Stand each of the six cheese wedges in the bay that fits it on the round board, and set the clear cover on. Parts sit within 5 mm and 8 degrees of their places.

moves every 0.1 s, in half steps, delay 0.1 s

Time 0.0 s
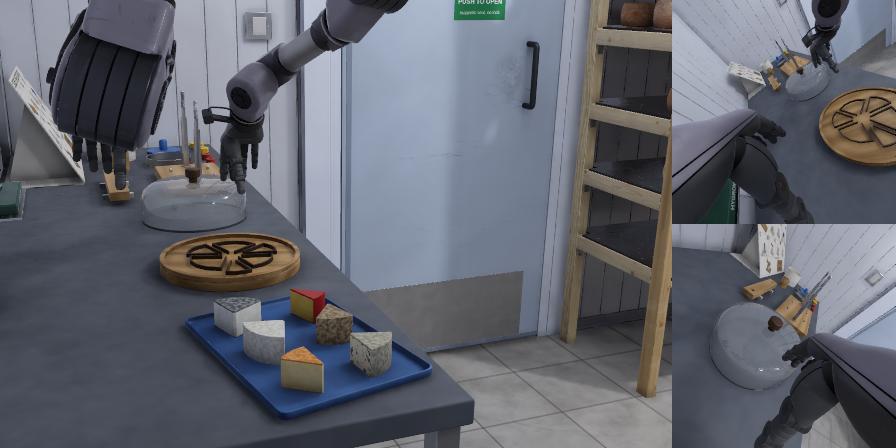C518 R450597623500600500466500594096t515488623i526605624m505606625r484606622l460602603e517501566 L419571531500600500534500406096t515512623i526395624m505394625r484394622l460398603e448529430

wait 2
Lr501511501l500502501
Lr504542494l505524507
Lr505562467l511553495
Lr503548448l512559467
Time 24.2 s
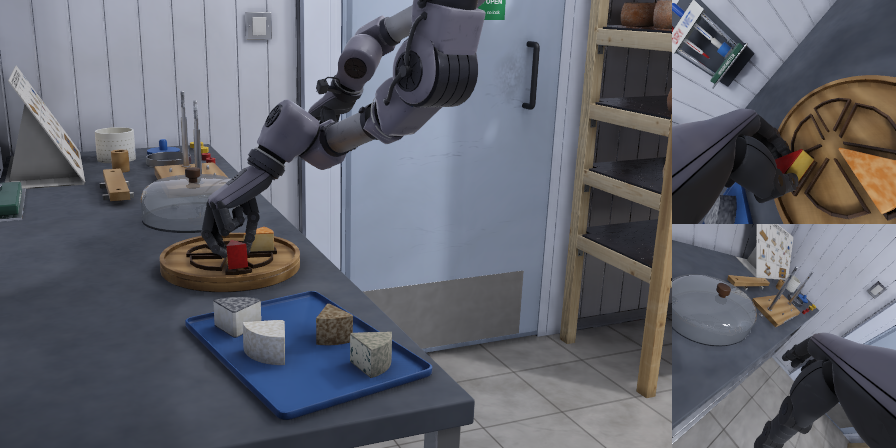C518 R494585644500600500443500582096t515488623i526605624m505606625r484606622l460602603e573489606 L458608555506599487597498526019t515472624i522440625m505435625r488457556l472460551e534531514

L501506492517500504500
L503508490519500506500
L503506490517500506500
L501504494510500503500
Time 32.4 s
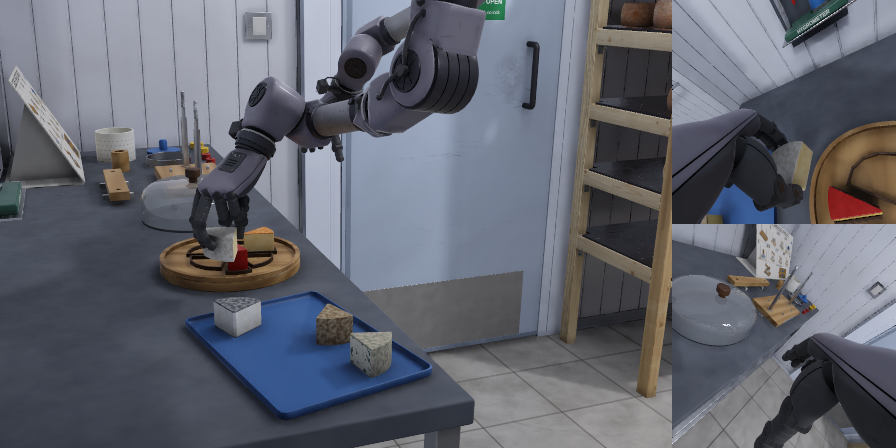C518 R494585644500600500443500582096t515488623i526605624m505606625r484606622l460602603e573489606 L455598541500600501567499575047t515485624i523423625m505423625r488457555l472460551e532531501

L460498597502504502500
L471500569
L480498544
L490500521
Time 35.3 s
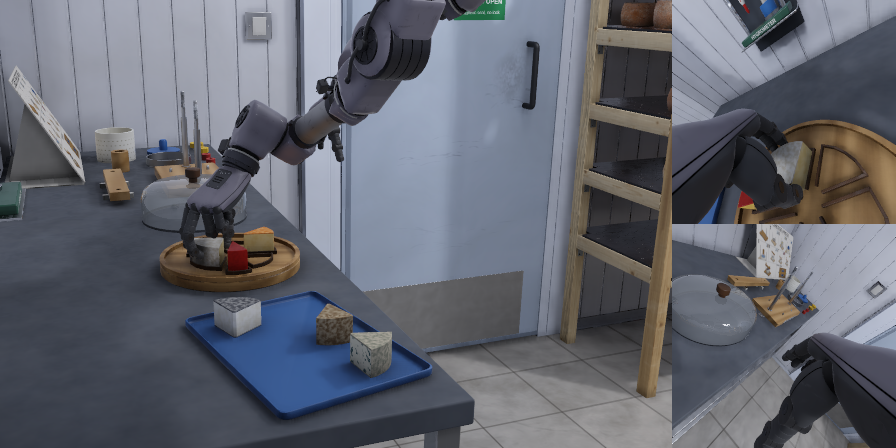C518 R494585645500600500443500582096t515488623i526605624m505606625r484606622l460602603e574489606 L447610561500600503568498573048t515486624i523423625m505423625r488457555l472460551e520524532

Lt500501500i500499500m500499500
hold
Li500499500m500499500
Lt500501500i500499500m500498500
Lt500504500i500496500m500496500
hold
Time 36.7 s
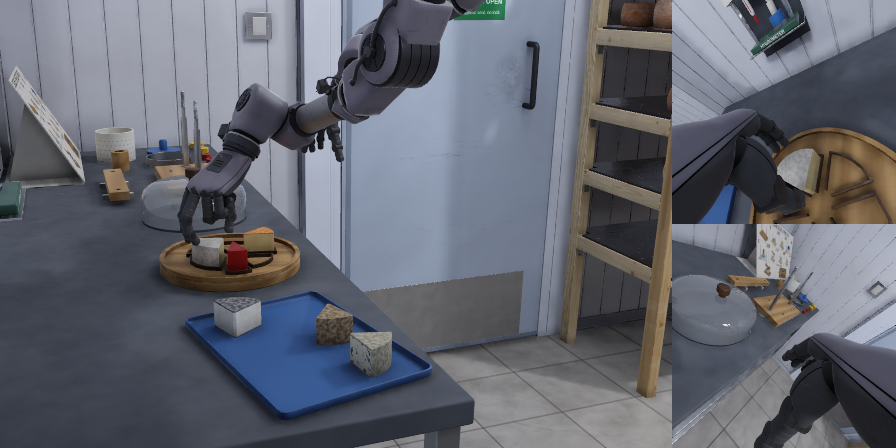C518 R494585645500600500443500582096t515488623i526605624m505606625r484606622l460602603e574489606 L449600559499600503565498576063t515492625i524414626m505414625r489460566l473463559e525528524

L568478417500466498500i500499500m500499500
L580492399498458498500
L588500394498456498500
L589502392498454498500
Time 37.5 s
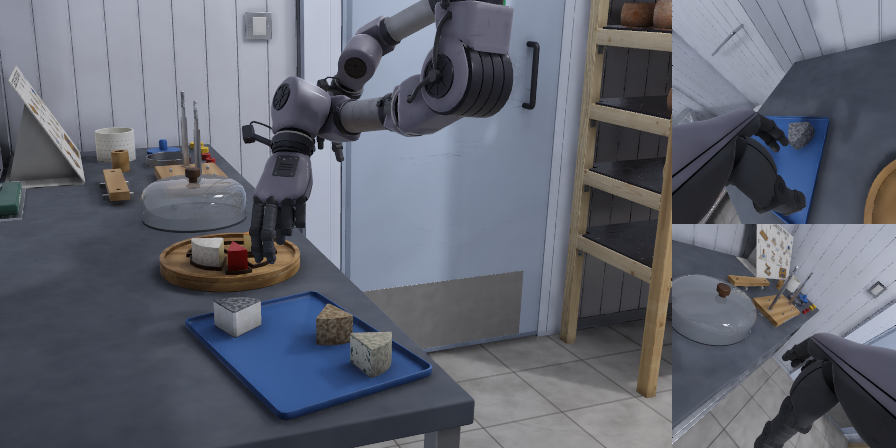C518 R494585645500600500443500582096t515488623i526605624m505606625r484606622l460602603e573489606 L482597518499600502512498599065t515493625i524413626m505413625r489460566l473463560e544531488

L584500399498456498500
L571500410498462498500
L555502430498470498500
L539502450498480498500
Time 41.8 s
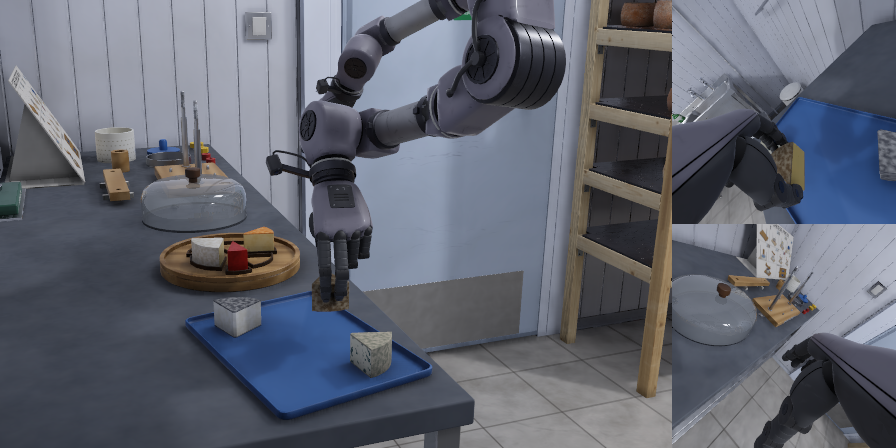C518 R494585644500600500443500582096t515488623i526605624m505606625r484606622l460602603e573489606 L496599500500600500493500600047t515485625i523423626m505423625r488458557l472461551e551527475

L423492609500584502500
L417498613500590502500
L416500617500594502500
L415500615502592502500
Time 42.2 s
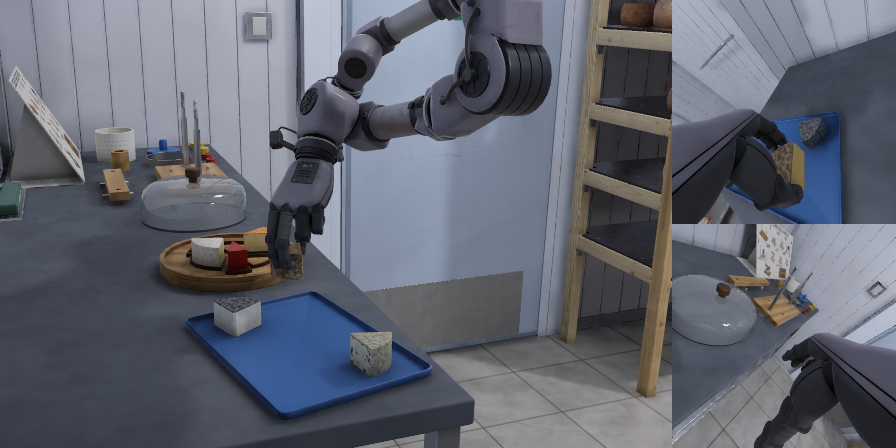C518 R494585645500600500443500582096t515488623i526605624m505606625r484606622l460602603e573489606 L480597522500600500550500587047t515485625i523423626m505423625r488457556l472460551e550531490

L415500615502592502500
L415500615502592502500
L414500618502594500500
L415500613502592500500
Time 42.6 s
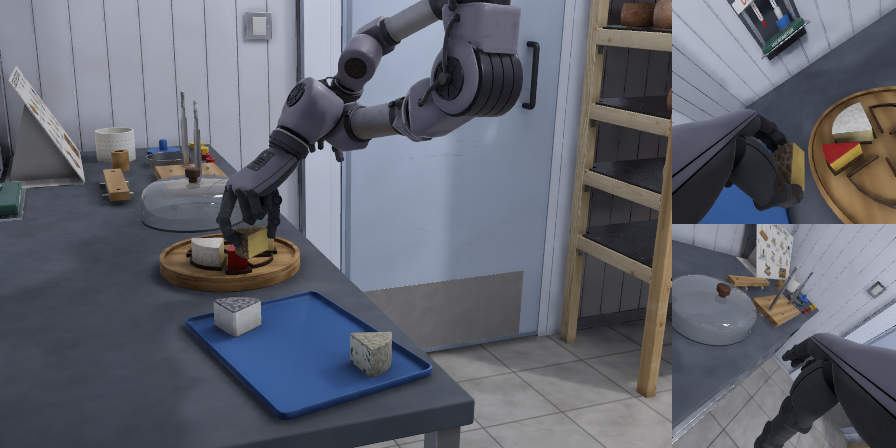C518 R494585645500600500443500582096t515488623i526605624m505606625r484606622l460602603e573489606 L463597545501600500592499539047t515485625i523423626m505423625r488457556l472460551e541532499

L415500613502590502500
L424498602504580502500
L435498589504570500500
L452498561502550500500
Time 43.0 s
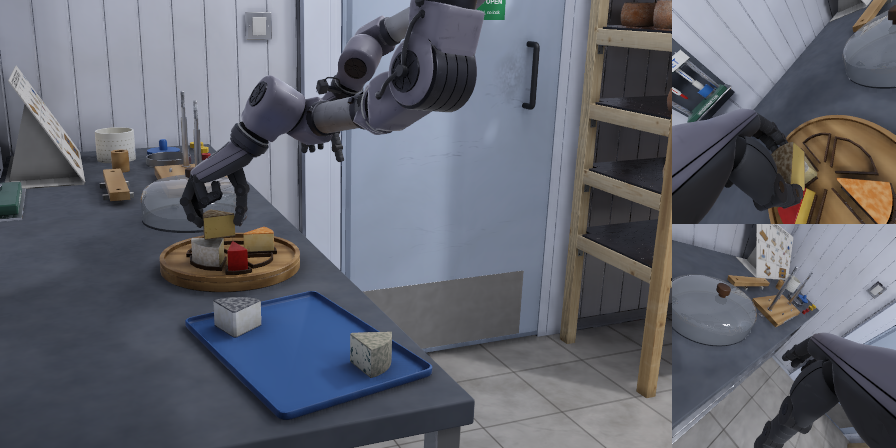C518 R494585645500600500443500582096t515488623i526605624m505606625r484606622l460602603e573489606 L448597567501600500598499480047t515485625i523423626m505423625r488457556l472460551e527531508

L470500539502532500500
L486502520502516500500
hold
L498500502502502500500
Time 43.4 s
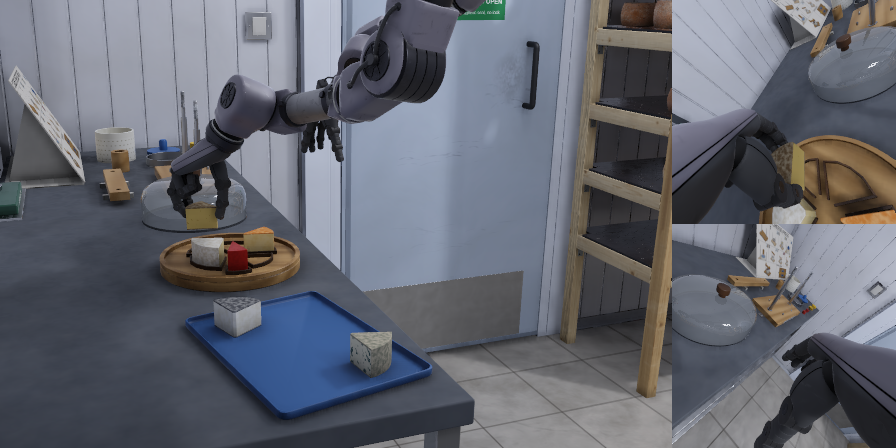C518 R494585644500600500443500582096t515488623i526605624m505606625r484606622l460602603e573489606 L442597574502600500592499461047t515485625i523423626m505423625r488457556l472460551e523529512

hold
hold
hold
L500510500502500504500
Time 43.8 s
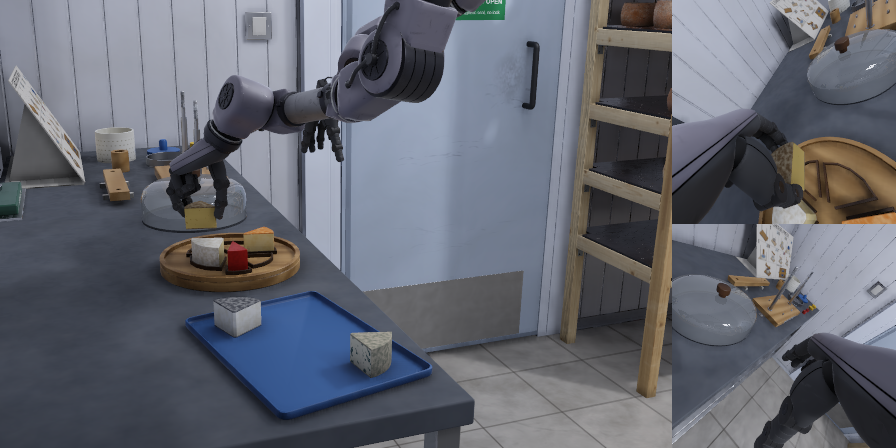C518 R494585644500600500443500582096t515488623i526605624m505606625r484606622l460602603e573489606 L442597575502600501592499460047t515485625i523423626m505423625r488457556l472460551e523529512

L500520500505500508500
L502532500507500513500
L504536500508498515500
L504536498508498515500
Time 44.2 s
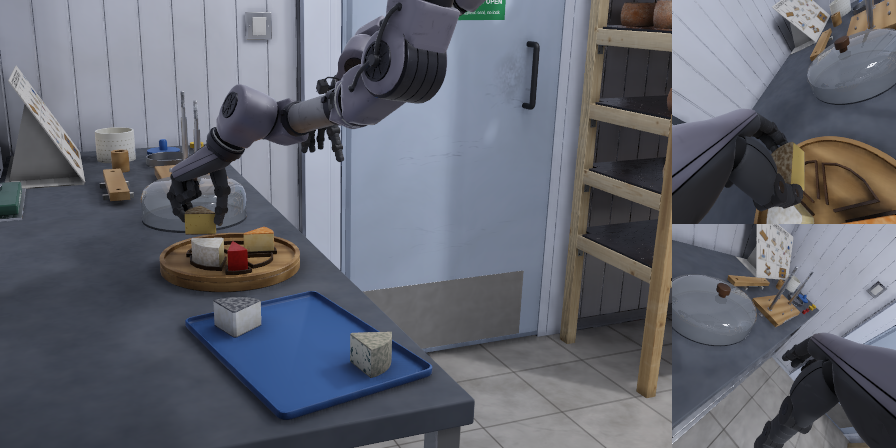C518 R494585645500600500443500582096t515488623i526605624m505606625r484606622l460602603e573489606 L442602575495600505592506460047t515485625i523423626m505423625r488457556l472460551e525530512

L506530497505500514500
L506522497
L506516499
L506508499
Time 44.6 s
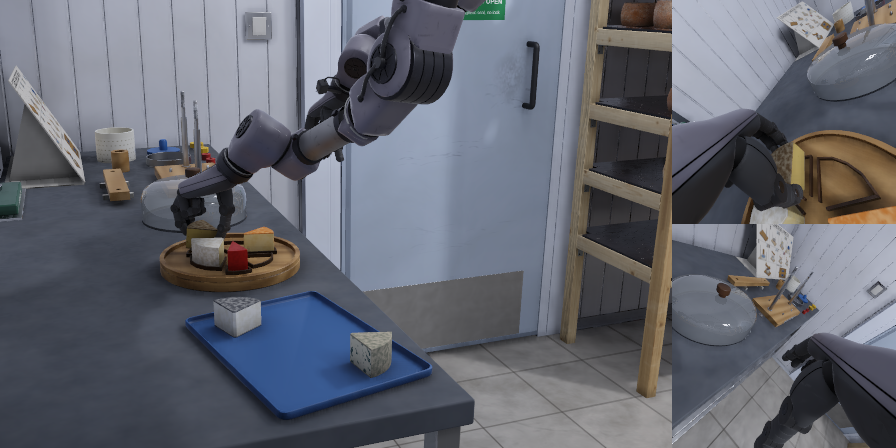C518 R494585644500600500443500582096t515488623i526605624m505606625r484606622l460602603e573489606 L443608574488599507591514461047t515485625i523423626m505423625r488457556l472460551e526530512

L508504497
L506502495499500494500
L500502498497500488500
L492502503492500485500
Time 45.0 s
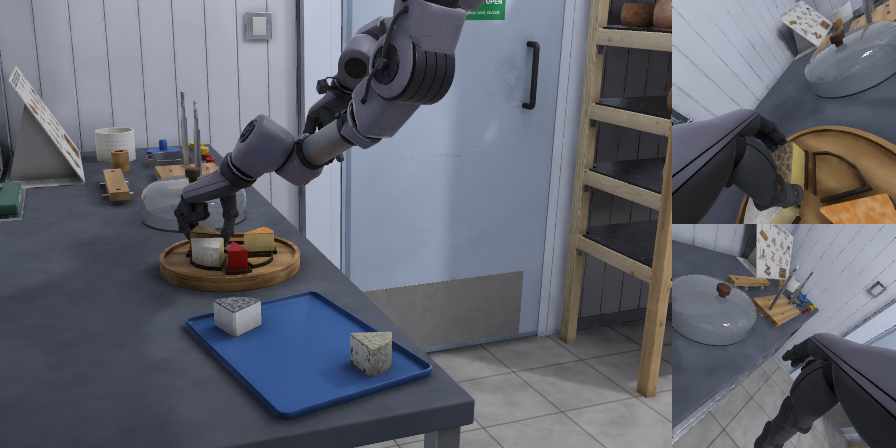C518 R494585644500600500443500582096t515488623i526605624m505606625r484606622l460602603e573489606 L444609574490599507591512461047t515485625i523423626m505423625r488457556l472460551e526530512

L490504505492500483500
L492504505492500485500
L496504502495500490500
hold
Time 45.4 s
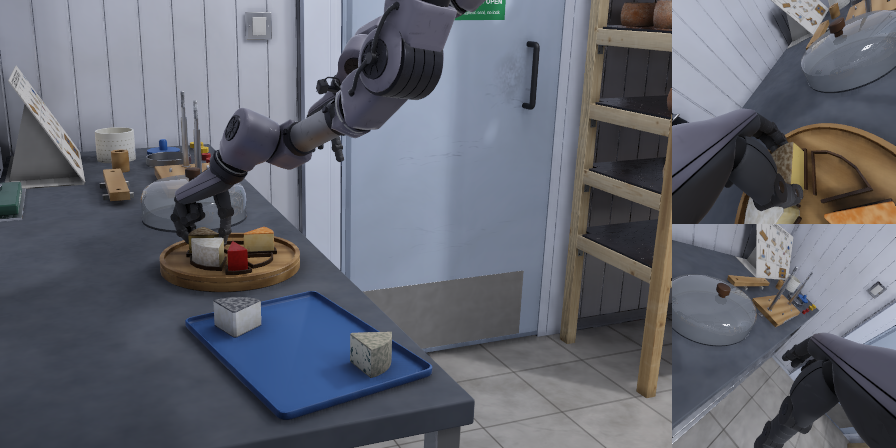C518 R494585644500600500443500582096t515488623i526605624m505606625r484606622l460602603e573489606 L443610574501600502592499461047t515485625i523423626m505423625r488457556l472460551e522528517

L500500500500500498500
hold
hold
L500502500t501491499i500505499m500504499
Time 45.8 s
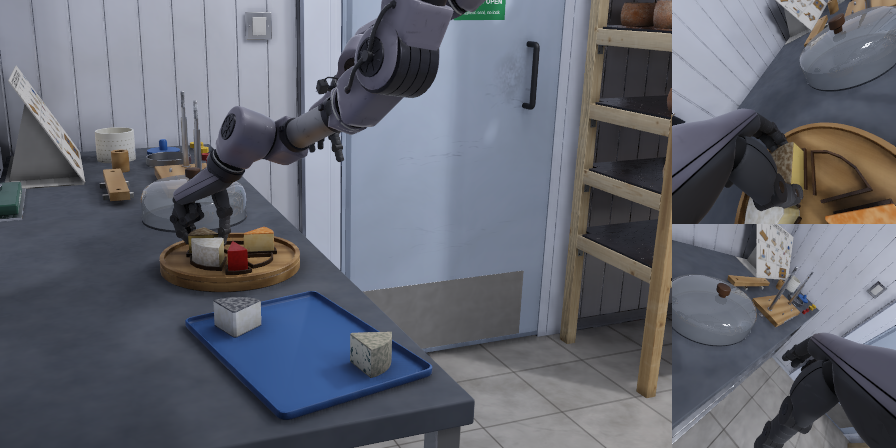C518 R494585644500600500443500582096t515488623i526605624m505606625r484606622l460602603e573489606 L443610574503600502592498461047t515485625i523423626m505423625r488457556l472460551e522528517

Lt500497500i500502500m500501500
Lt500501500i500499500m500499500
hold
Li500499500m500499500
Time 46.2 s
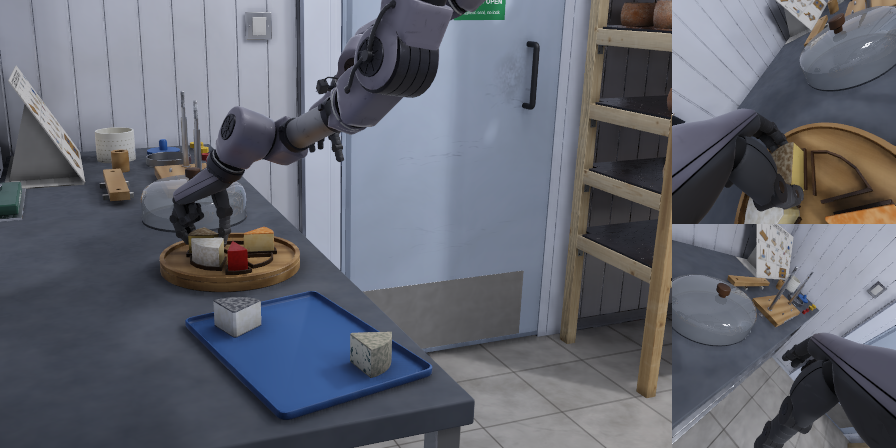C518 R494585644500600500443500582096t515488623i526605624m505606625r484606622l460602603e573489606 L443610575503600502592498461050t515487625i523422626m505422625r488457556l472460551e521528517

Lt500501500i500499500m500499500
Lt500503500i500497500m500497500
Lt500504500i500496500m500496500
Lt500502500r500501502l500501502
Lr500502506l500501504
L500498500t500499500r500503507l500501504
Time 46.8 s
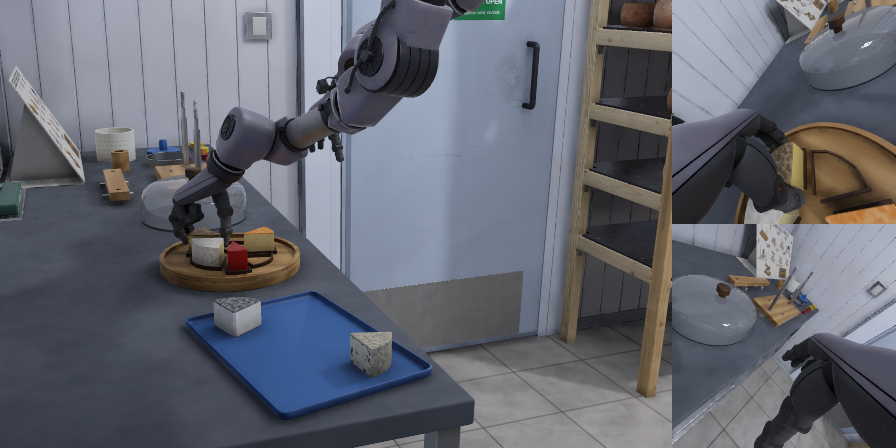C518 R494585644500600500443500582096t515488623i526605624m505606625r484606622l460602603e573489606 L443610574503600502592498461058t515491625i524417626m505418625r488458557l472460552e521528517

L500488500r500501506l500501505
L500474498t500501500i500498500m500497500r500500504l500501504
L501452492500504500500t500503500i500496500m500496500r500500503l500501504
L504438479500510500500
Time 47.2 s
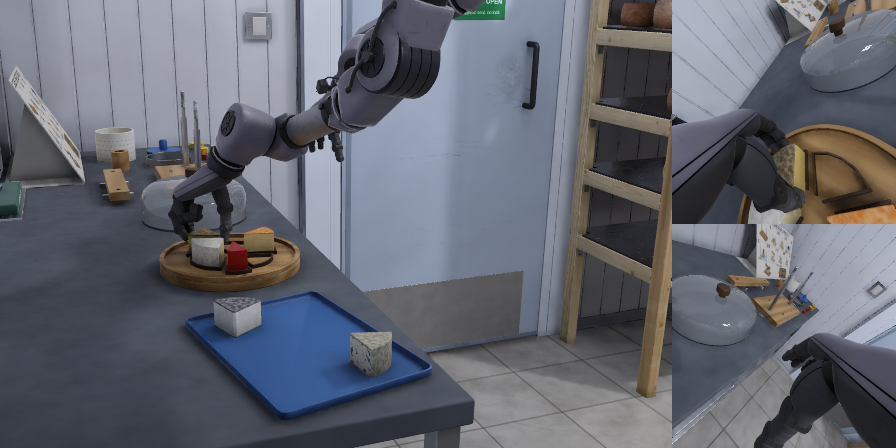C518 R494585644500600500443500582096t515488623i526605624m505606625r484606622l460602603e574489606 L443606574503600502592498460059t515490625i524416626m505416625r489460565l473462558e523529513

L515448448500522500500
L528468417498536500500
L537488390498548500500
L540496379500554500500
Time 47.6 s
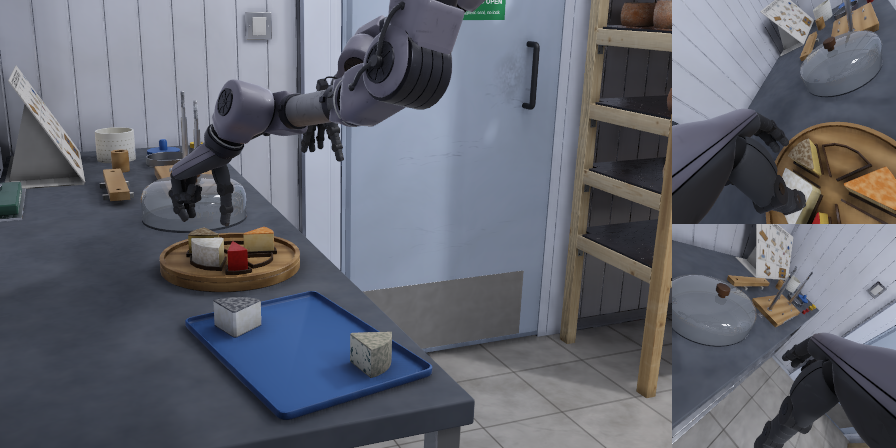C518 R494585644500600500443500582096t515488623i526605624m505606625r484606622l460602603e573489606 L447597562502600500583498444064t515493625i524414626m505414625r489460566l473462559e524528491

L541500371500558502500
L541502371500558502500
L539502371502556500500
L537500371502556500500
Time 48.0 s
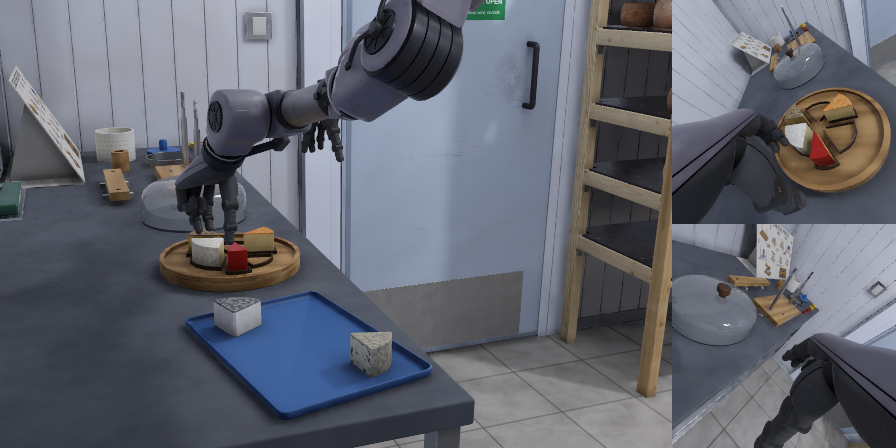C518 R494585644500600500443500582096t515488623i526605624m505606625r484606622l460602603e573489606 L455597536500600500554499416064t515493625i524414626m505414625r489460566l473462559e519514460

L536500378500554500500
L534500384500550500500
L530500402500542500500
L522500417500534500500
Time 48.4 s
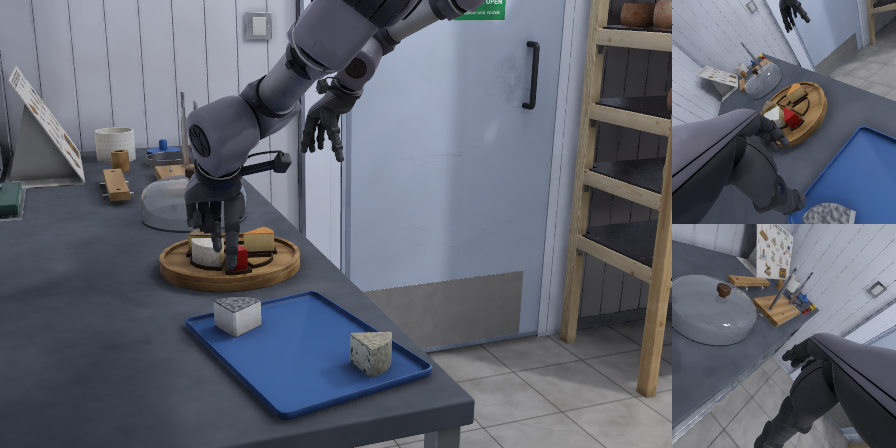C518 R494585644500600500443500582096t515488623i526605624m505606625r484606622l460602603e573489606 L463597512500600500520500402064t515493625i524414626m505414625r489460566l473462559e507493444

L514500440500526498500
L506500461500516498500
L502500482500508500500
L501500492
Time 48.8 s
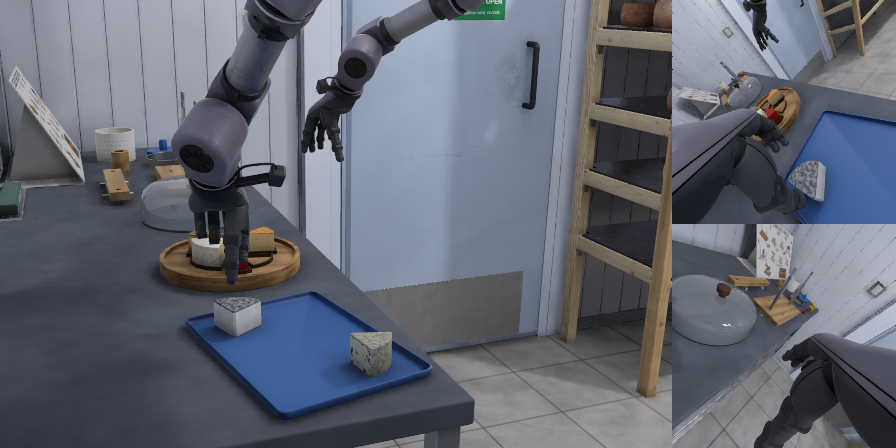C518 R494585644500600500443500582096t515488623i526605624m505606625r484606622l460602603e574489606 L466597502500600500503500400064t515493625i524414626m505414625r489460566l473462559e501485443

hold
hold
hold
hold
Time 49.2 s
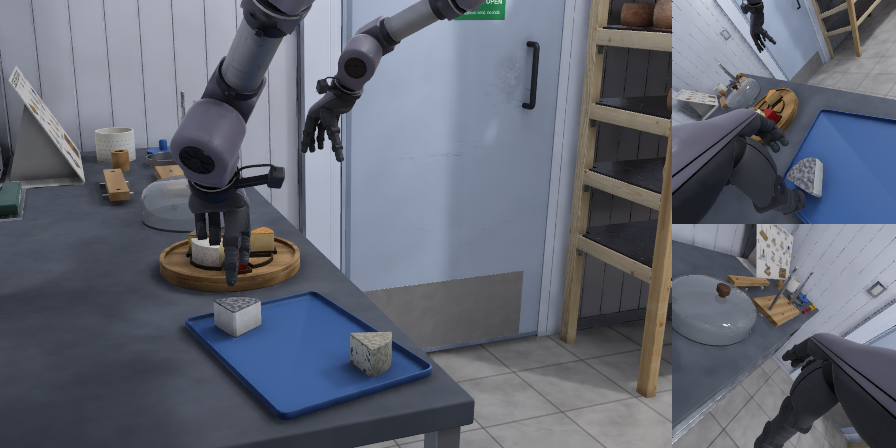C518 R494585644500600500443500582096t515488623i526605624m505606625r484606622l460602603e574489606 L466597501500600500503500400064t515493625i524414626m505414625r489460566l473462559e501485443

hold
hold
L498500498
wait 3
L500510500
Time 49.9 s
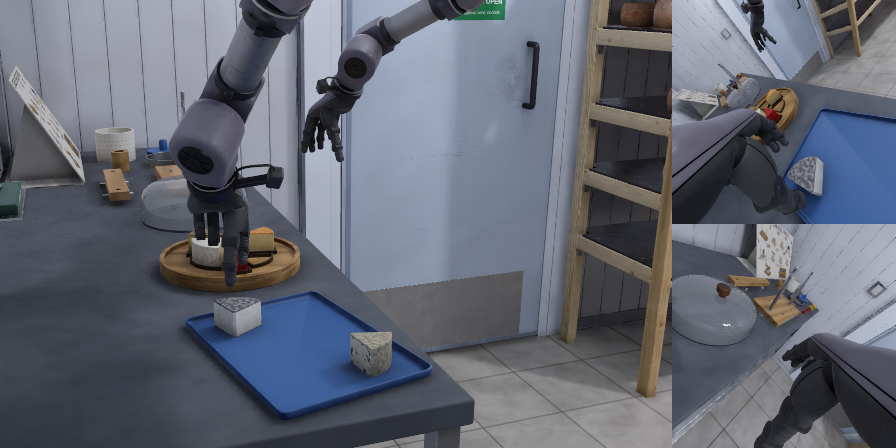C518 R494585644500600500443500582096t515488623i526605624m505606625r484606622l460602603e573489606 L466597501500600500503500400064t515493625i524414626m505414625r489460566l473462559e501485443

L500522500
L500544500
L498560500
L500566502
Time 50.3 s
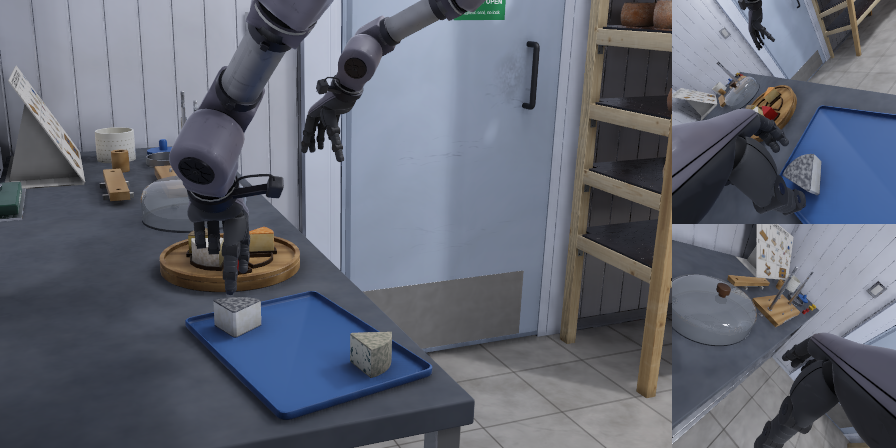C518 R494585644500600500443500582096t515488623i526605624m505606625r484606622l460602603e573489606 L465603501500600500503500400064t515493625i524414626m505414625r489460566l473462559e507495447

L502556500t500499500i500501500m500502500
L500538500t500498500m500501500
L500518500t501493500i500503500m500503500r500500499l500500499
Lt500499500i500501500m500501500r500500501l500501500
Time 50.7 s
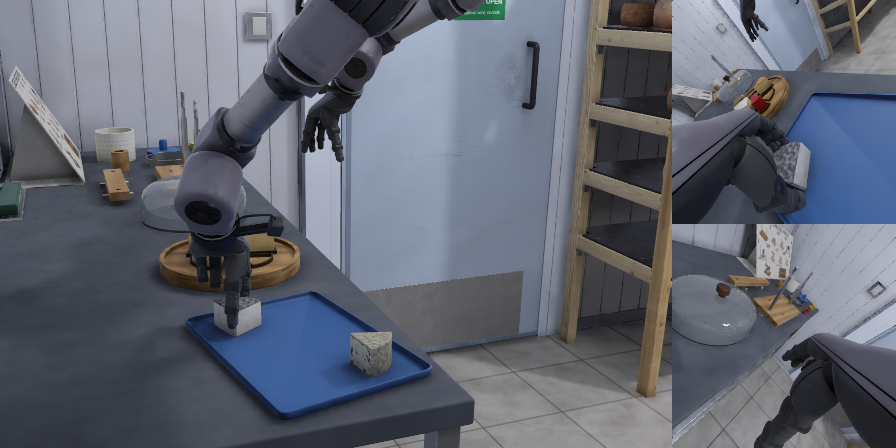C518 R494585645500600500443500582096t515488623i526605624m505606625r484606622l460602603e573489606 L466613501500600500503500400062t515491625i524414626m505415625r489460566l473462559e510504452

Lt500497500i500502500m500502500r500499500
Lt500503500i500500499m500499500r500500501l500500501
Lt500499500i500501500m500502500
Lt500496500i500504500m500505500
Lt500496500i499505500
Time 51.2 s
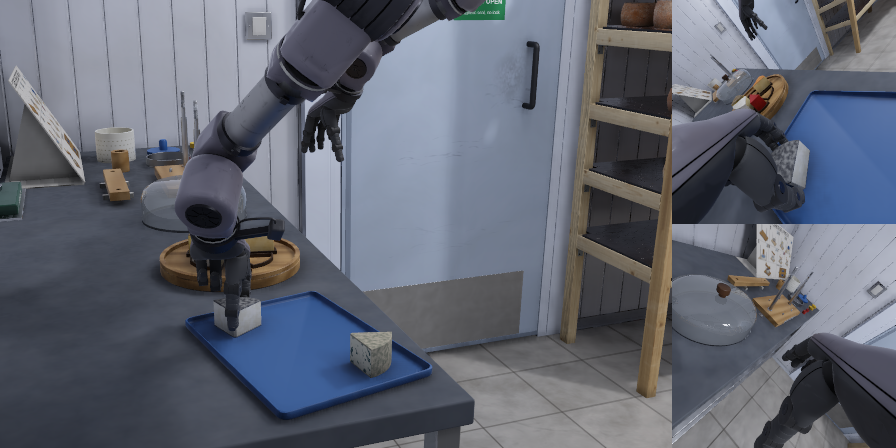C518 R494585644500600500443500582096t515488623i526605624m505606625r484606622l460602603e573489606 L466613501500600500503500400057t515489625i524416625m505417625r489460566l473462560e510504452

Lt500496500i500505500m500505500
Lt500496500i500505500m500505500
Lt500500499i500501500m500501500
Lt500495499i500501500m500501499r500500499l500500499
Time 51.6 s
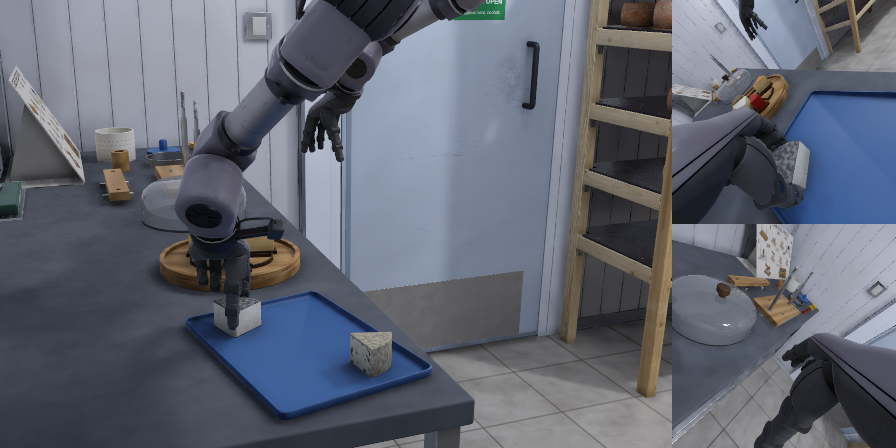C518 R494585644500600500443500582096t515488623i526605624m505606625r484606622l460602603e573489606 L466613501500600500503500400050t515487625i523422625m505422626r489460566l473462560e510504452

Lt500490499i500503500m500503499r500500497l500500497
Lt501488499i500505500m500505499
L500500500i500505499r500500497l500500497
Lt501488499i499507499m500507499r500500497
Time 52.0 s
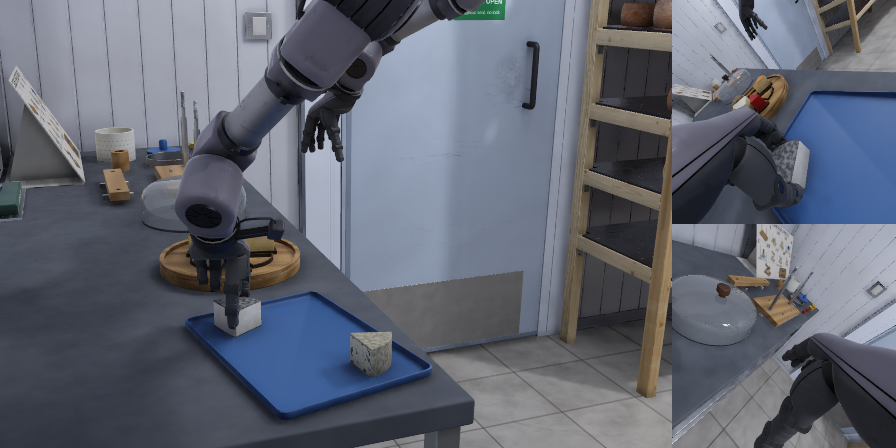C518 R494585644500600500443500582096t515488623i526605624m505606625r484606622l460602603e573489606 L466613501500600500503500400048t515485624i523422626m505422625r489460563l473462557e510504452

Lr500500497l500500498
Lr500500497l500500498
L500498500r500500497l500500498
L500488500
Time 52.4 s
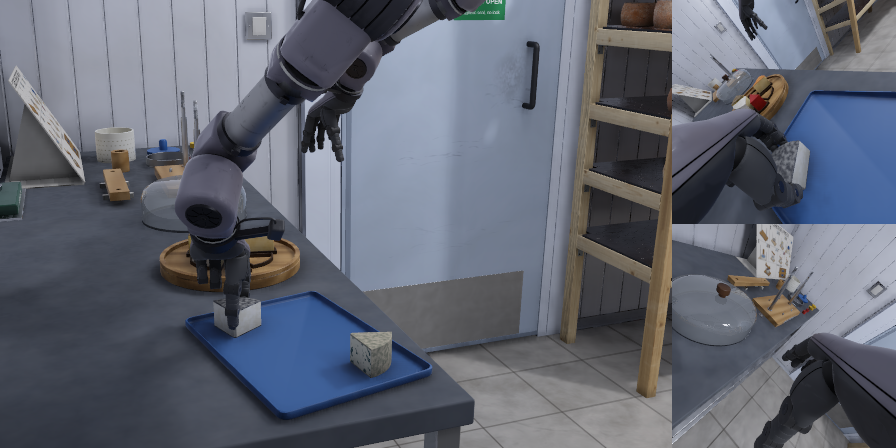C518 R494585644500600500443500582096t515488623i526605624m505606625r484606622l460602603e573489606 L466613501500600500503500400047t515485625i523422625m505423625r489460559l473462554e510504452

L498472500r500499498l500499498
L496446502
L497426512
L494434543r500499499l500499499
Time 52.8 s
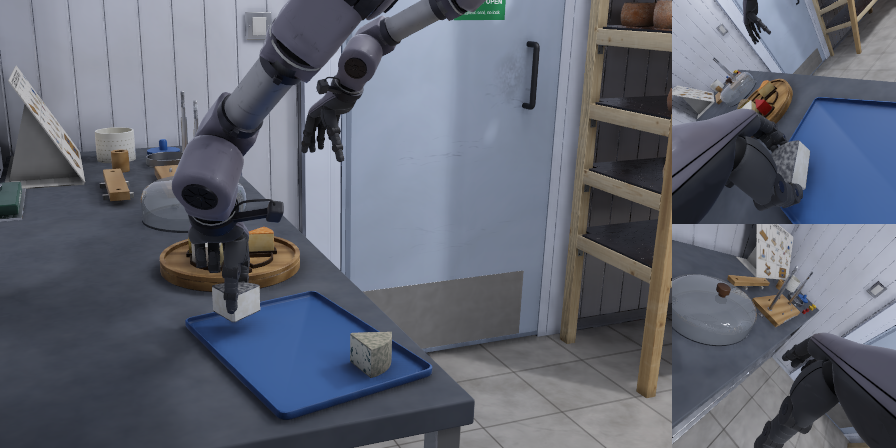C518 R494585644500600500443500582096t515488623i526605624m505606625r484606622l460602603e574489606 L465604502500600500503500400047t515485625i523422625m505423625r488459557l473461552e506494446

L490454577500500498500
L485478610
L481490629r500499499l500499499
L478498637
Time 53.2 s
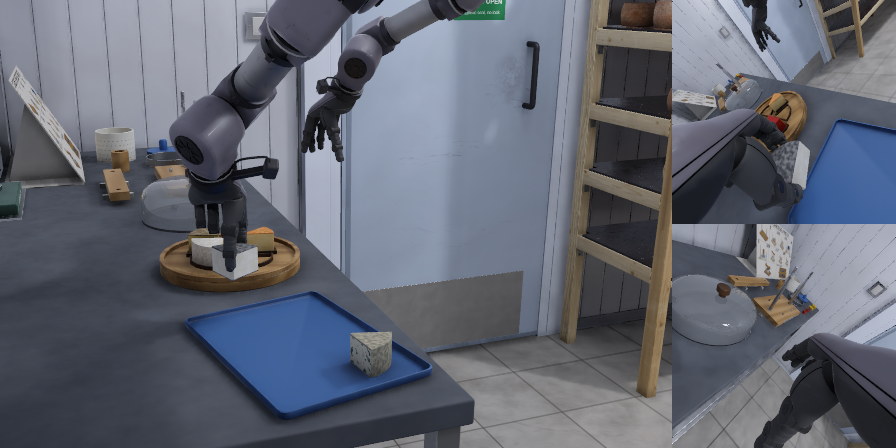C518 R494585644500600500443500582096t515488623i526605624m505606625r484606622l460602603e574489606 L463597518501600500503500400047t515485625i523422625m505423625r488458557l472461551e506497448

L478500641500500500500
L478500639
L478500637
L478498637500500500500
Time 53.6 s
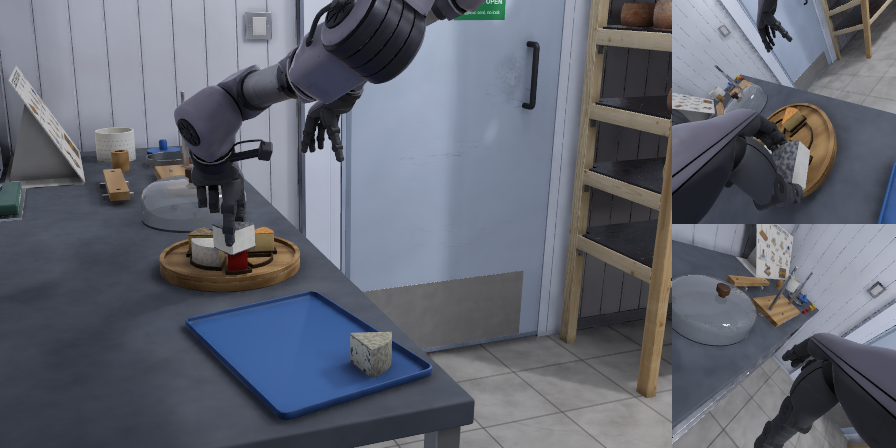C518 R494585644500600500443500582096t515488623i526605624m505606625r484606622l460602603e573489606 L458597550501600499503499400047t515485625i523422625m505423625r488457556l472460551e512520476

L479498631
L480498621
L484498600498498500500
L489498571
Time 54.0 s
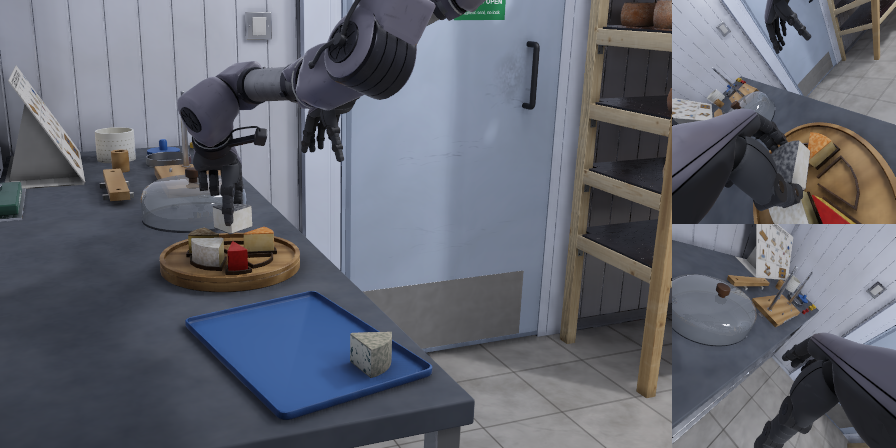C518 R494585645500600500443500582096t515488623i526605624m505606625r484606622l460602603e573489606 L454597575502600499503499400047t515485625i523422625m505423625r488457556l472460551e511525502

L493500547500500500500
L496500521
L499500508
L500500502
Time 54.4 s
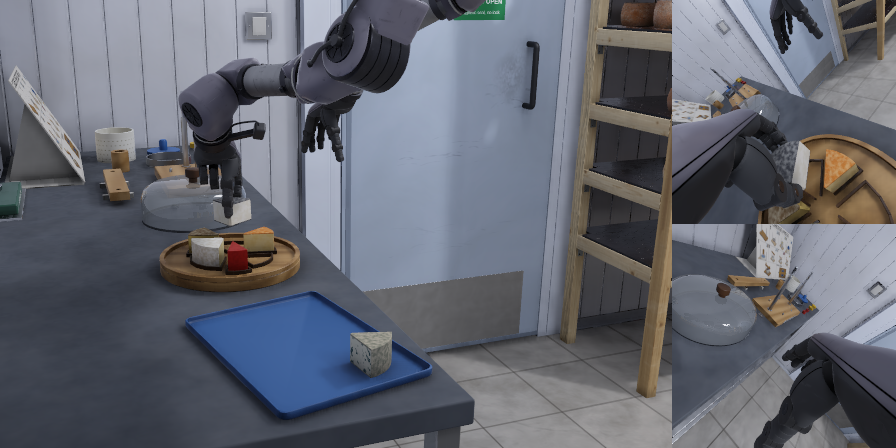C518 R494585644500600500443500582096t515488623i526605624m505606625r484606622l460602603e573489606 L453597581502600499503499400047t515485625i523422625m505423625r488457556l472460551e511525510

L500500500
hold
hold
L500508500504500500500
L500520498510500501500
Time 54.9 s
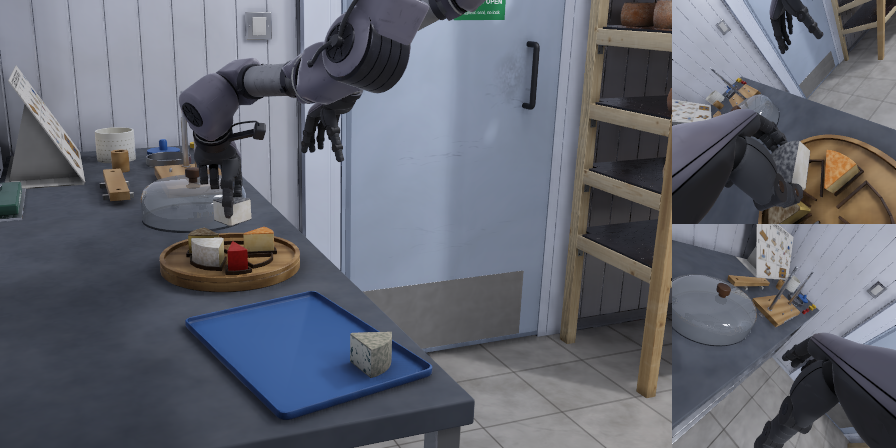C518 R494585644500600500443500582096t515488623i526605624m505606625r484606622l460602603e573489606 L453597582502600499503499400047t515485625i523422625m505423625r488457556l472460551e511525510

L502532496514500501500
L501536494516500500500
L500536496516500500500
L499530494514500501500
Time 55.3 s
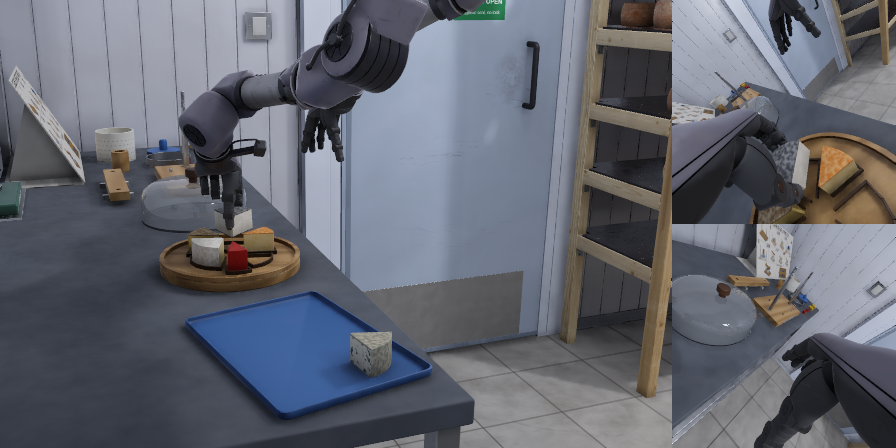C518 R494585644500600500443500582096t515488623i526605624m505606625r484606622l460602603e574489606 L454604581502600509503509400047t515485625i523422625m505423625r488457556l472460551e509524509

L499522494
L499514494
L499506494
L501504492
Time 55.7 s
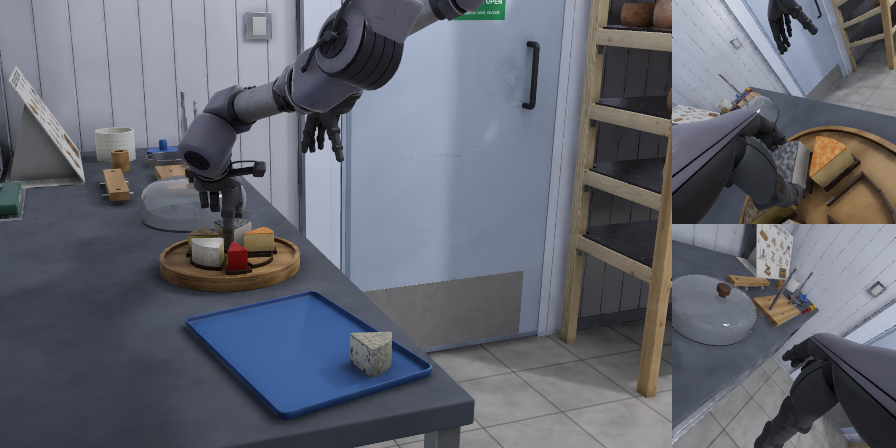C518 R494585645500600500443500582096t515488623i526605624m505606625r484606622l460602603e574489606 L454608580501599514503514401047t515485625i523422625m505423625r488457556l472460551e508524509

L501502494494500501500
L500502500488500501500
L499502508484500500500
L499506510480500498500
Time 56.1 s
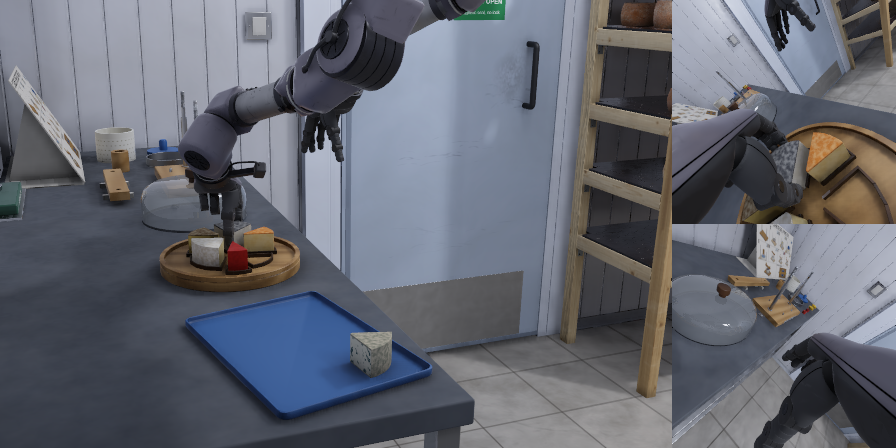C518 R494585645500600500443500582096t515488623i526605624m505606625r484606622l460602603e573489606 L454609579501600509503509400047t515485625i523422625m505423625r488457556l472460551e509524511

L499504508484500500500
L501504506490500501500
hold
L500500502498500500500
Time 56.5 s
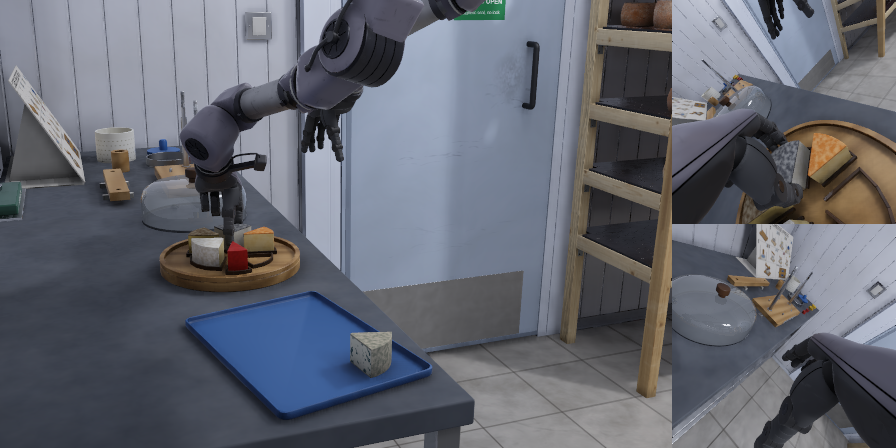C518 R494585644500600500443500582096t515488623i526605624m505606625r484606622l460602603e573489606 L454610580501600499503499400047t515485625i523422625m505423625r488457556l472460551e509524516

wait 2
Lt501494500i500503500m500503500
Lt500499500i500500501m500501500
Lt500501500i500499500m500499500
hold
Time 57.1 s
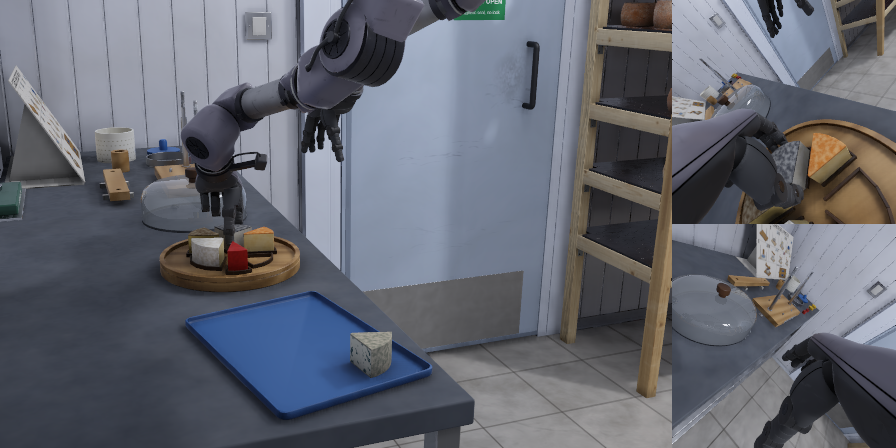C518 R494585644500600500443500582096t515488623i526605624m505606625r484606622l460602603e573489606 L454610581501600499503499400050t515487625i523421626m505422626r488457556l472460551e509524516

Li500499500m500499500
Lt500501500i500498500m500498500
Lt500504500i500496500m500496500
Li500497500
Lt500502500r500501503l500501502
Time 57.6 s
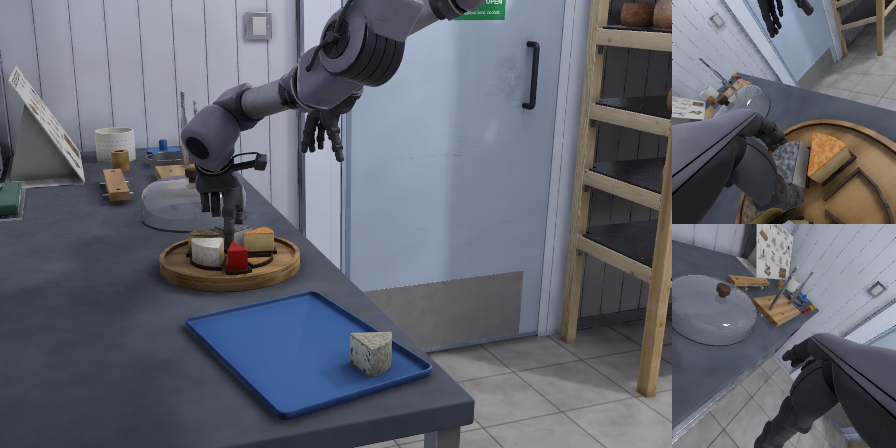C518 R494585644500600500443500582096t515488623i526605624m505606625r484606622l460602603e574489606 L454610581501600499503499400056t515489625i524418626m505419626r488457556l472460551e509524516

Lr500502506l500501504
L500494500t500499500r500503507l500501505
L500484500r500501505l500501505
L502464496t500503500i500496500m500496500r500500504l500501504
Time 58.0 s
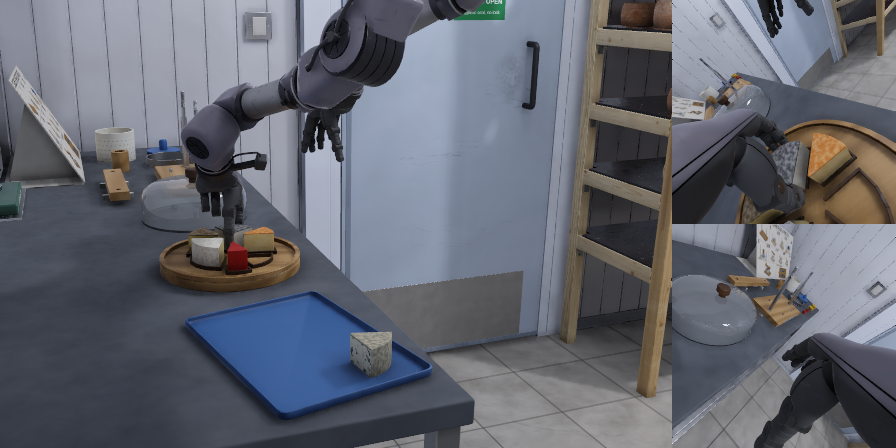C518 R494585645500600500443500582096t515488623i526605624m505606625r484606622l460602603e574489606 L454609581501600499503499400058t515490625i524417626m505417625r489460562l473461555e510524515

L509442491500504500500l500501503
L528440475500514500500r500500502
L555456452500526500500
L581480429500538498500
